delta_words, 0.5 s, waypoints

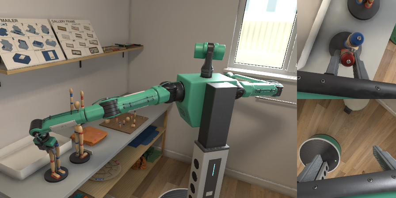R 713 647 1876, 0 100 0, 95 0 30, 110. L -512 750 1100, 9 92 39, 97 0 -23, 26. Base. Camera 927, 2 34 94, 100 -6 0

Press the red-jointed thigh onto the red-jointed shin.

R right 1 tipaway 0 L right 2 down 4 away 1 tipaway 0 close 26 B500500499
